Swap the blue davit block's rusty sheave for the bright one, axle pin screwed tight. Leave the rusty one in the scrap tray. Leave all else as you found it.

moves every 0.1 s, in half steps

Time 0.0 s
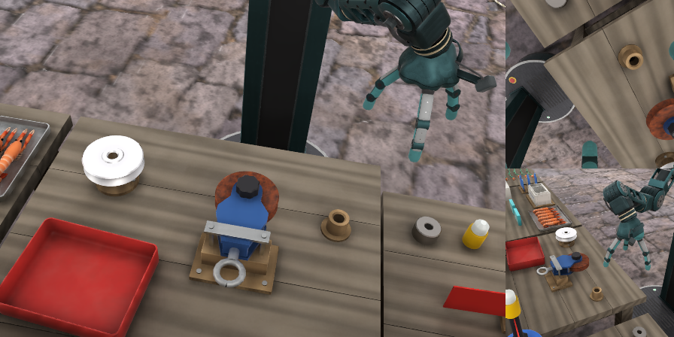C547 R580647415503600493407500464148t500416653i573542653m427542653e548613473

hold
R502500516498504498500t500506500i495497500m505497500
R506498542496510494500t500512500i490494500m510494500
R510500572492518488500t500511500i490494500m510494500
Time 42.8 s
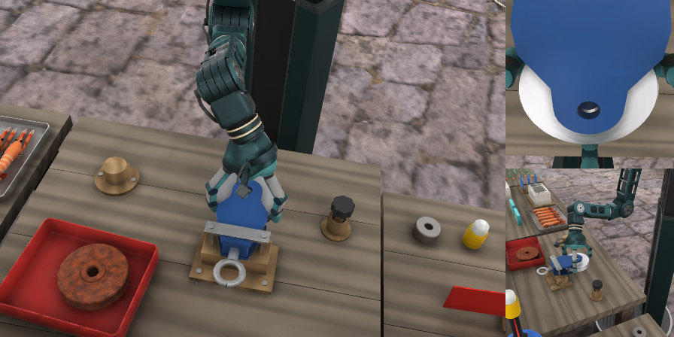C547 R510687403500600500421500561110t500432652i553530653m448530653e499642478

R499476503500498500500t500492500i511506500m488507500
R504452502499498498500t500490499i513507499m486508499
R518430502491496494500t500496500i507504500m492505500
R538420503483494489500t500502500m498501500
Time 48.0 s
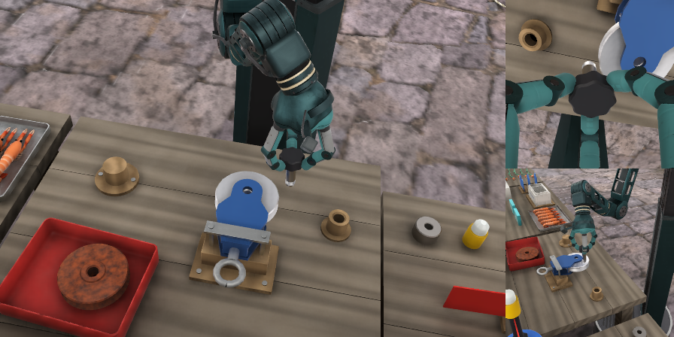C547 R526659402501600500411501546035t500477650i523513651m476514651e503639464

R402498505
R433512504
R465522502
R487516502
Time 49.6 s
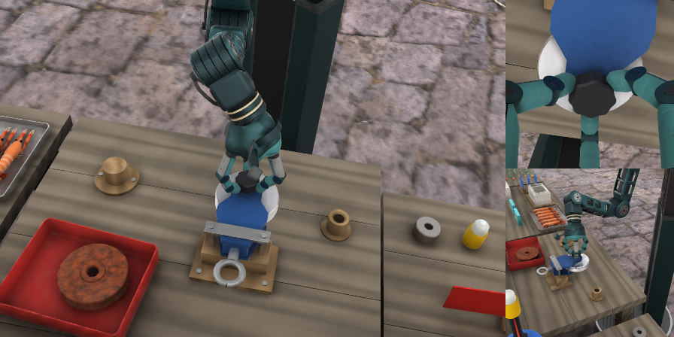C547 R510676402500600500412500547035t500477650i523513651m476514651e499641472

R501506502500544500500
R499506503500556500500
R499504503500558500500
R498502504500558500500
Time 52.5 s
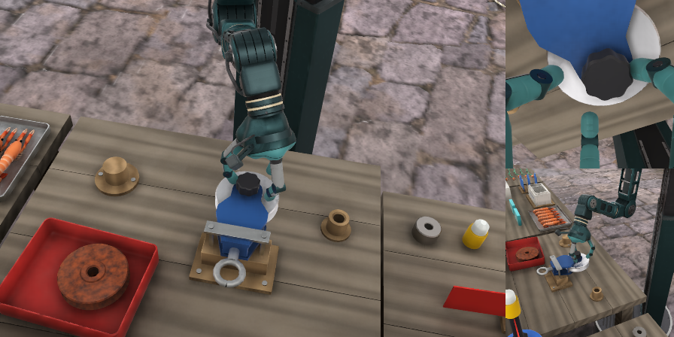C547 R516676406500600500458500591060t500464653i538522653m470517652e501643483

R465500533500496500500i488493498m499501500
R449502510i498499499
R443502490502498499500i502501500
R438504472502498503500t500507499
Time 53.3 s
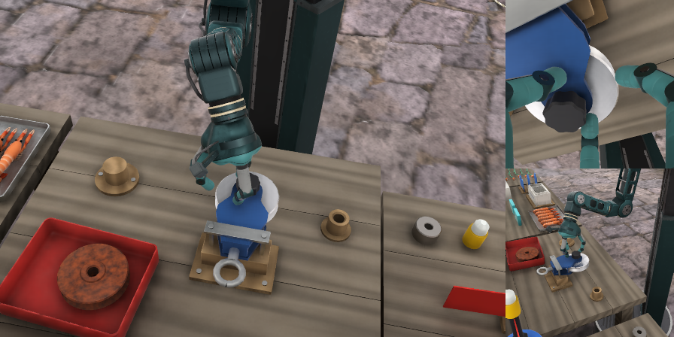C547 R502677400500600501453499588055t500468651i531518652m466520653e499642476

R553498460497496499500
R560500472t500496501m511493499
R557502491498500501500m516491498
R543502522500498500500m513492497
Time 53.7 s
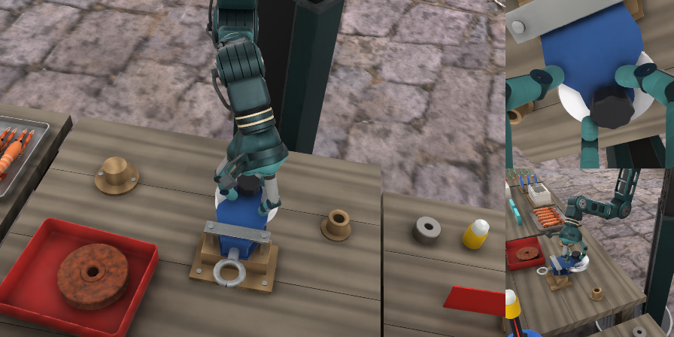C547 R514677395500600500450499587056t500464652i531518652m467519653e501641473

R528500546499496498500m503498499
R513498559m498501500
R499502570502498499500
R483502557502498499500i485492498
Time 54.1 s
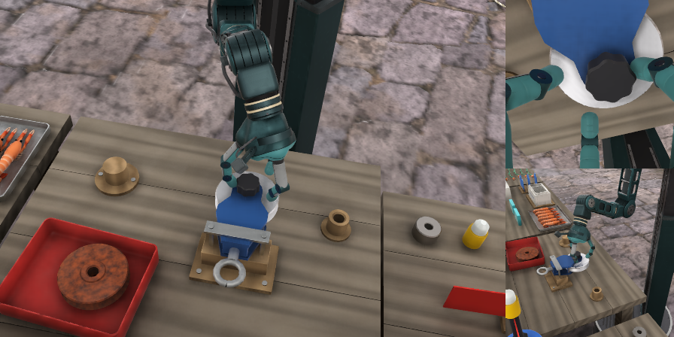C547 R516677406500600499448501585062t500464652i541523653m470517652e501643482

R464502536502498499500i486492498m499501501
R449502510502498499500i495497500
R445502489500496500500i501500500
R442502467501498504500
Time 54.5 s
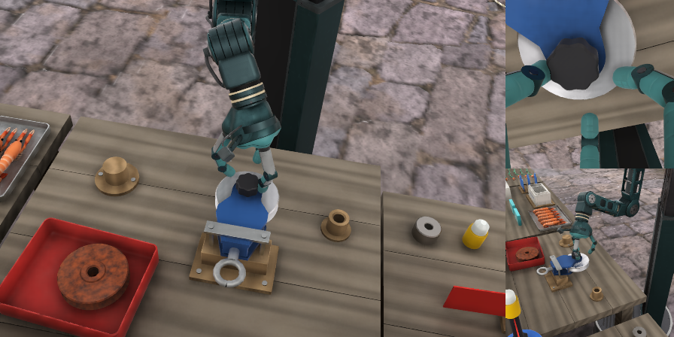C547 R509676409501600499444502583062t500452654i529517652m469518653e500643486

R447504456502500503500t500514498i502501500
R472504454503500501500t500517498
R501500451501498502500t500512498
R530498456t500501500
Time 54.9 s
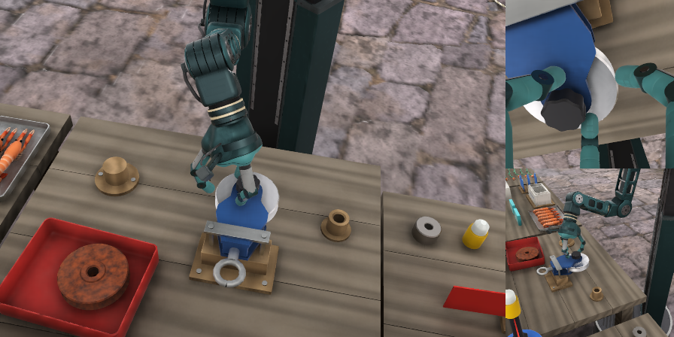C547 R502677399500600501444500583054t500467652i531518652m467519653e498642475

R550498464498496501500t500497500
R563500475t500496501m509495499
R559502492497498499500m516491498
R546502518m515491497
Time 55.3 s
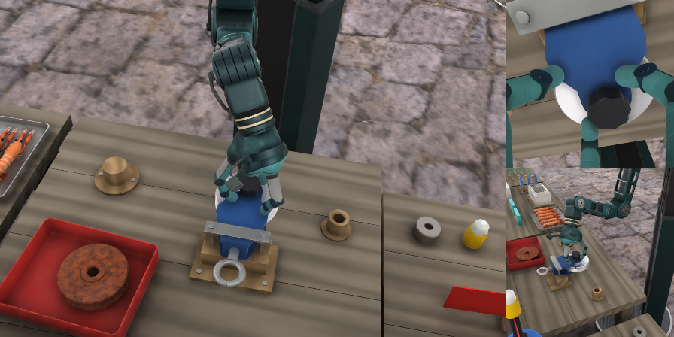C547 R514677396499600500441499581057t500464652i531518652m466520653e501641472

R529500543499498498500m505497499
R509498557m499501500
R495502568502498499500
R481502561502498499500i487492499
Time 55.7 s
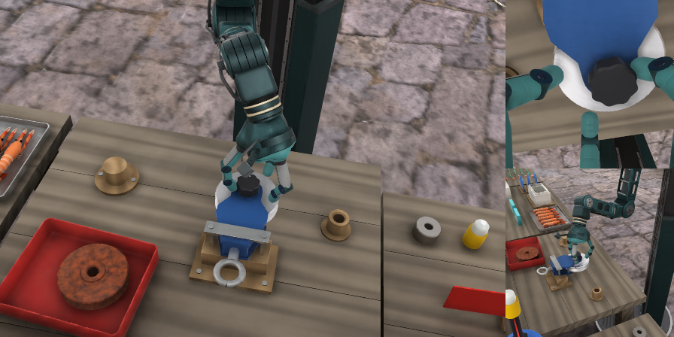C547 R516677405500600499439500579063t500464653i542524654m470517652e501643481

R465502541502496499500i485491498
R450502512i492495499
R445502489502498499500i499499500
R446502469501498502500i502501500
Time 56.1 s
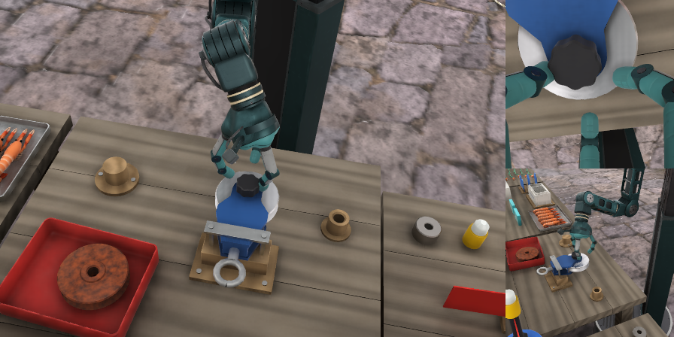C547 R509677410502600499436502577060t500454654i529516652m469518652e499643485

R447504453502500503500t500512498
R468504452502500503500t500517497i502501500
R498502451501498502500t500515497
R529500457t500503499
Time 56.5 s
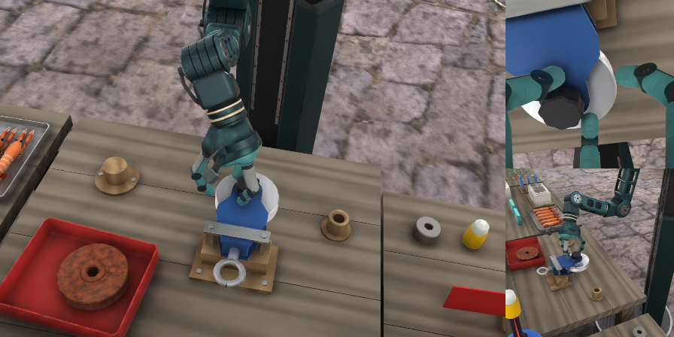C547 R502677399500600500435500576053t500467651i531518652m469518652e498642474

R550500467498496501500t500498501
R565498478497496499500t500496501
R565500493497498499500t500497501m514492498
R549502515m516491498
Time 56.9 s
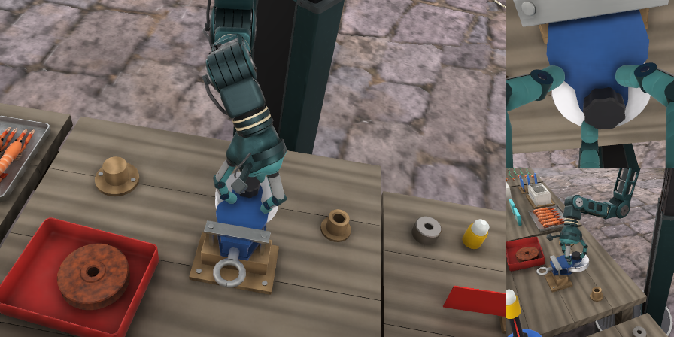C547 R514677396500600500432499574058t500465652i531518652m464521653e500641471

R531502542499498498500m507496499
R509500557m501500500
R491502566502498499500m498501500
R476502562504498499500i487493498
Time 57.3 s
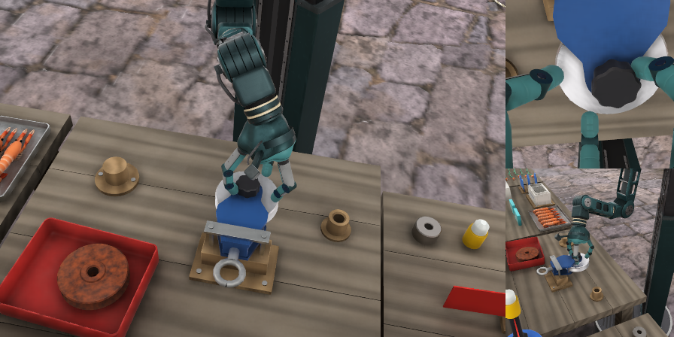C547 R516677405500600499431501572064t500464652i544525654m470517652e500643480

R464502543502496499500i484491498m498501501
R454502514
R447502490503498501500i498499500
R449502467501498502500i502501501
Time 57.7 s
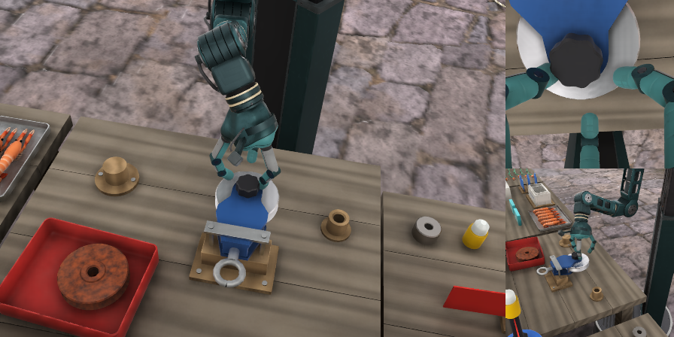C547 R509677410501600500428501569059t500457654i529517652m468518653e499643484

R450502450499500503500t500508499
R467504447501500502500t500516498
R493504450501498502500t500517498
R524500457t500507499
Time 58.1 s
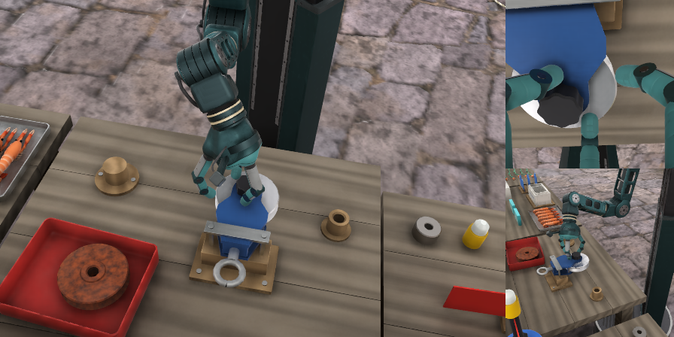C547 R502678399501600500427500568055t500466652i531518653m468518653e497641473

R548498468498498501500t500499500
R564498484499496498500t500496500m503498499
R567500496497498499500m513493498
R553502515498498501500m516491497
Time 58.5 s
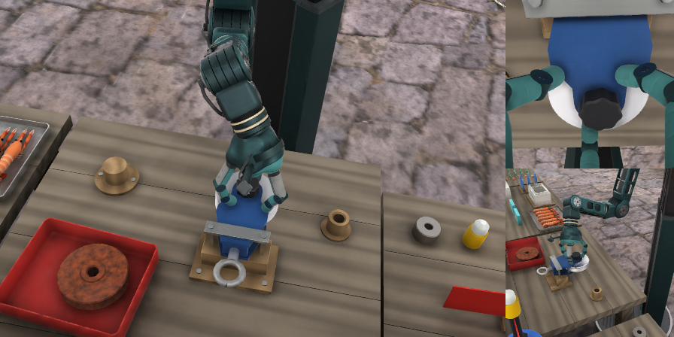C547 R514678396500600500425500566060t500464652i531518653m463522653e500641470

R533502538500498500500m511494498
R499498546499498498500m502499500
R471500546501498497500m498501500
R463502527i492495498m497502501
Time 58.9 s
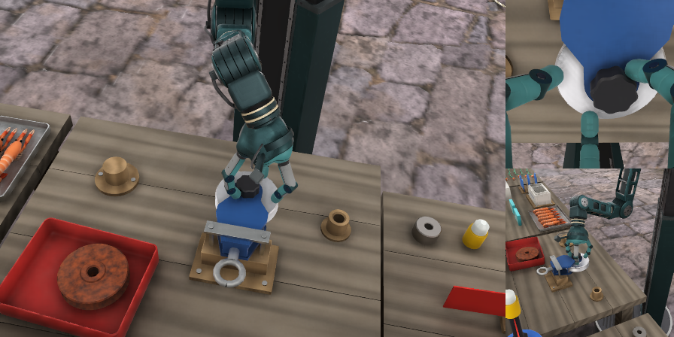C547 R514678403500600499423501564060t500464652i538522654m471517652e500642478

R469500497i491495497
R480500484501500502500i494497498
Ri499499500
Ri501501501
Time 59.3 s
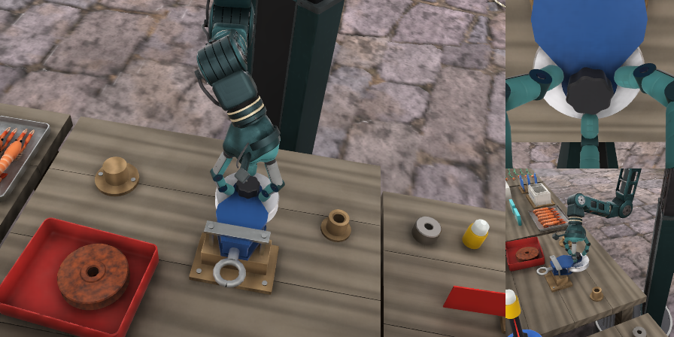C547 R510678402500600500423500564055t500464652i530517652m469518653e499642476

hold
hold
hold
R484500494500490500500
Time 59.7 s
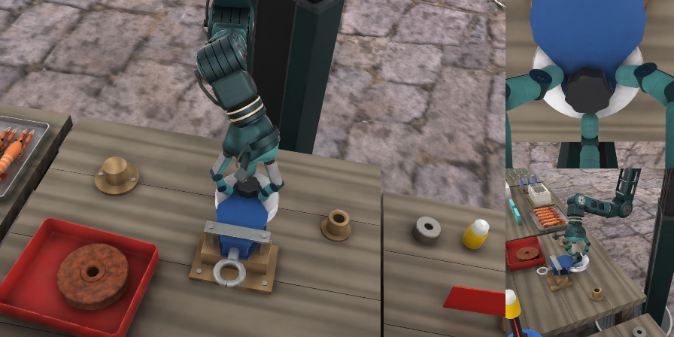C547 R510678403500600500423500564056t500464652i531518652m469518653e499642476

R470502484500482500500
R476502468500480500500
R494500458500478500500
R519500468500478500500
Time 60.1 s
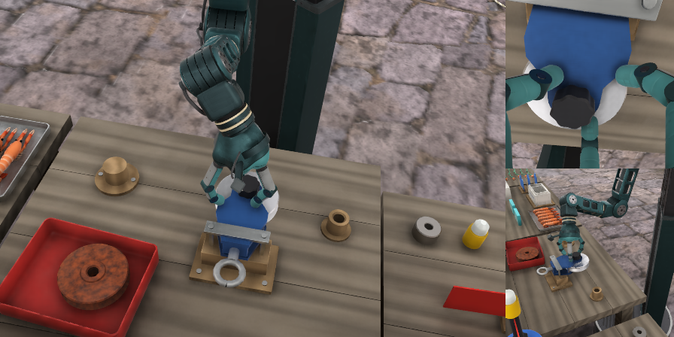C547 R506678397500600500414500552060t500464652i531518652m463522654e497640468

R543502481500478500500m507496499
R554502498499480498500m512493498
R553500510497480499500m517490497
R541502525497480499500m519489496
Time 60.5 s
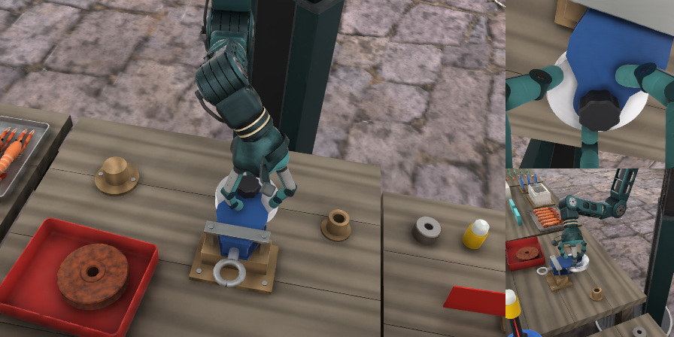C547 R515678397500600501407499537062t500464652i531518652m461523653e499640466

R524500537497480499500m516491496
R503500548500478500500m506496499
R487500549502478499500m497502501
R467502534503480501500m494503502
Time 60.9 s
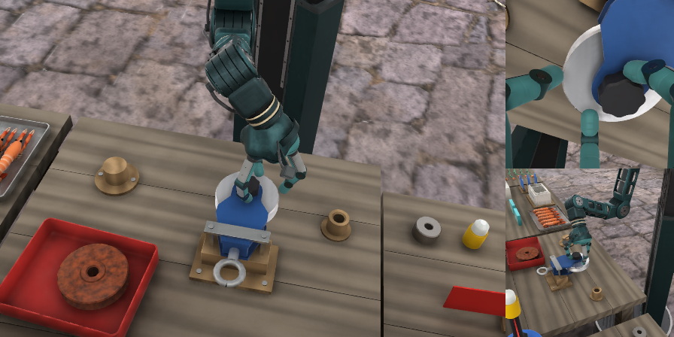C547 R517678404500600498402500520058t500464652i540523654m474515651e500641472

R455504516504482499500i490494498
R465504494504490499500i487492498m497502501
R480502477i488493498
R493500478i492495498
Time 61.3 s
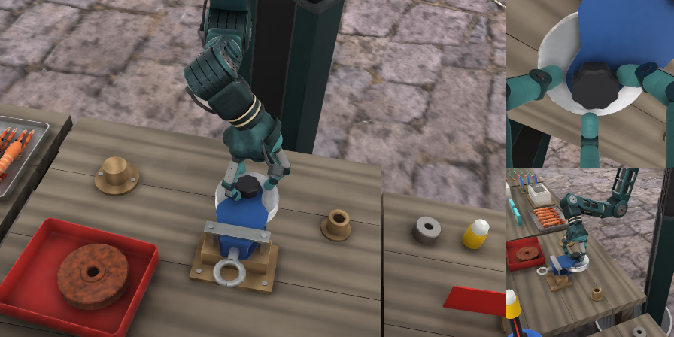C547 R510678404500600500401500511054t500464652i530517652m469518652e498640468

Ri499499500
Ri503502501
hold
hold
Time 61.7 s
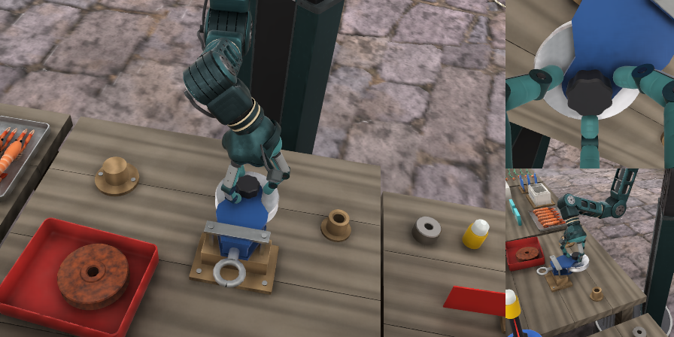C547 R510678402500600500401500512054t500464652i530517652m469518652e498640467

Ri502501500
Rt500505500i495497500m505497500
Rt500511500i490494500m509495500
Rt500511500i490494500m510494500
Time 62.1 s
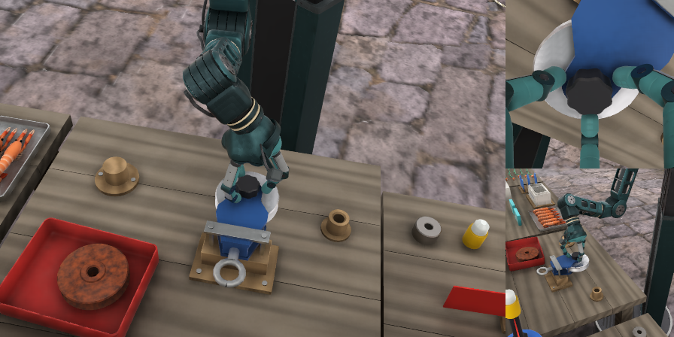C547 R510678402500600500401500512046t500469652i527515653m473516652e498640467

Rt500508500
Rt500508496i488493494m511494495
Rt500520490i473484484m525485485
Rt500528485i465480476m533481477
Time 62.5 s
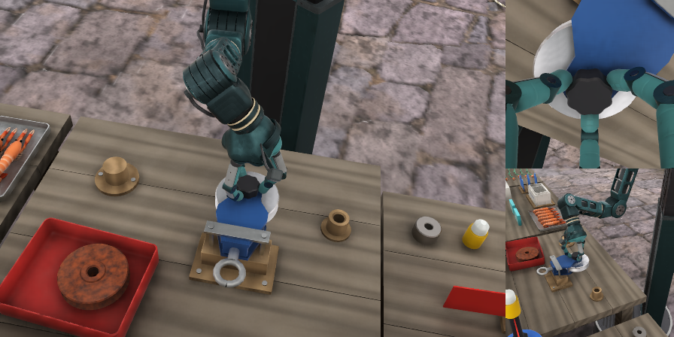C547 R510678402500600500401500512036t500473652i523513652m478513652e498640467

Rt500522489i472484482m527485483
R500498500500516500500i472484483m526485484
R500498500500544500500t500525488i469482480m530483481
R500498500498562501500t500523489i471483482m528484483
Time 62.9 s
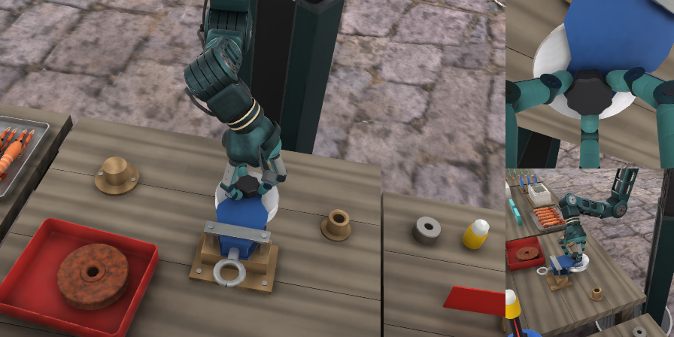C547 R510678402500600501404500527035t500474651i522513652m478513652e498641470

R500498500498568501500t500526487i467481478m531482479
R500498500500570500500t500529484i464479474m534480475
R500498500500570500500t500531483i463478472m536479473
R497500499498558501500t500530483
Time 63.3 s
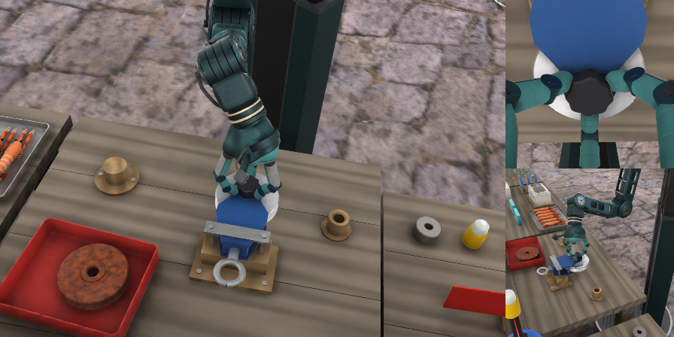C547 R510678402500600501428499570035t500474651i522513652m478513651e499642477

hold
R500500500500512500500
hold
hold
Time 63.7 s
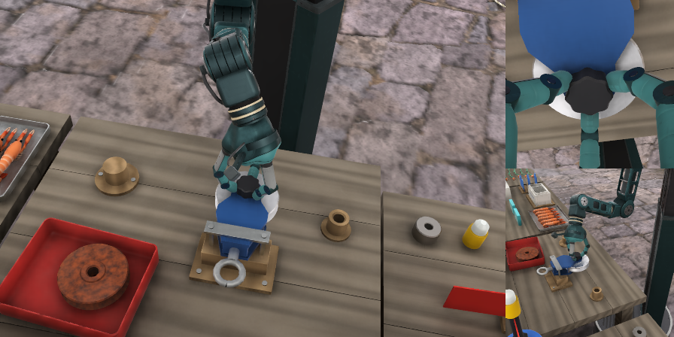C547 R510678403500600500436500577035t500474651i522513651m478513651e500642478

R500498500t500516493i480488489m520488490
R500496500t500499500i499500500m501500500
R499494498i501500500m499500500
R499488498t500499500i501501500m499501500
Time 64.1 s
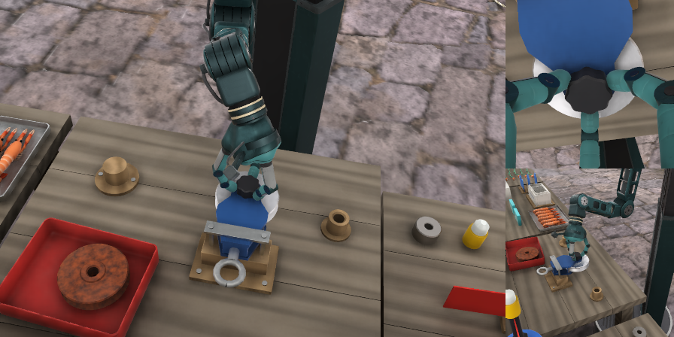C547 R510678402500600500437500578039t500471652i523513652m477514652e500642478

R501466502497502499500t500499500i501501500m499500500
R499442506492498498500t500498500i502501500m499501499
R498428511477490498500t500491500i509505500m492505500
R498426518461484499500t500485500i513508500m487508500
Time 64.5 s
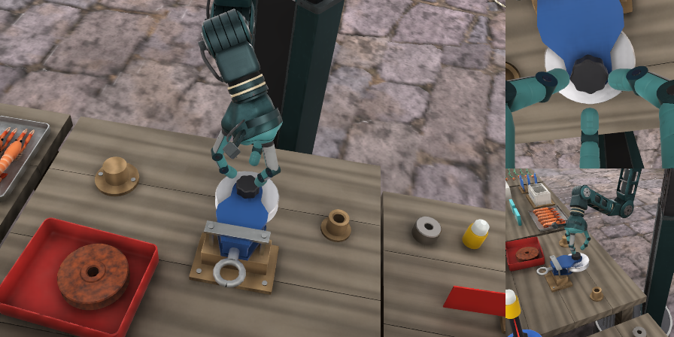C547 R510666403501600491435507576045t500468652i526515652m474515652e499643479

R497430524454480500500t500481501i517510501m483510501
R497438524454480500500t500481501i517510501m483510501
R498450518465484502500t500481500i517510500m483510500
R499460510478490503500t500486500i514508500m486508500
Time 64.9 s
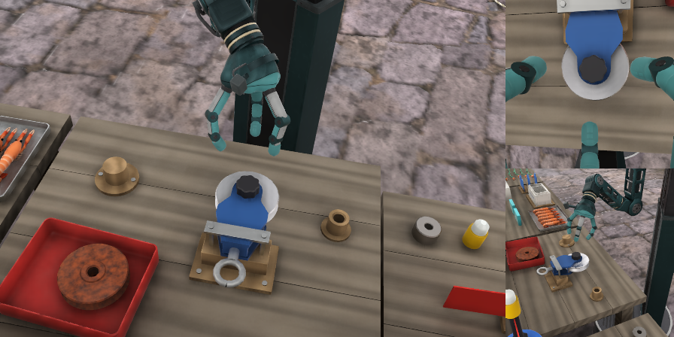C547 R509652407504592460425529560091t500445653i546526653m454526653e500643493

R499478503488494501500
R500494500497498499500
hold
hold
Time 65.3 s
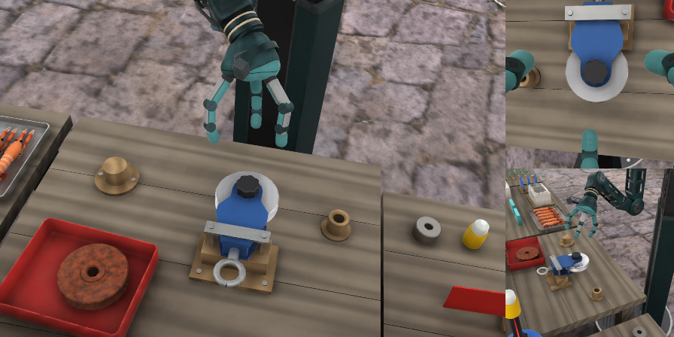C547 R509649407505590456424532557110t500437653i554531653m446531653e500643495

hold
hold
hold
hold
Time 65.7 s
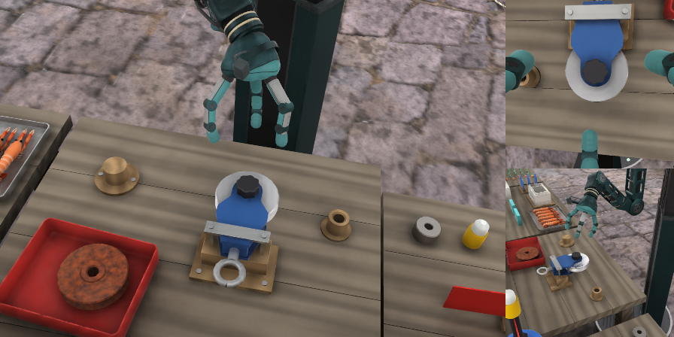C547 R509649407505590456424532557110t500437653i555531653m446531653e500643494

hold
hold
hold
hold
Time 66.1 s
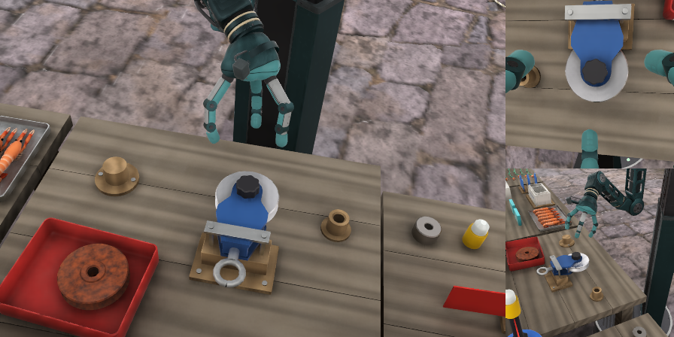C547 R509649407505590456424532557110t500437653i555531653m446531653e500643494

done
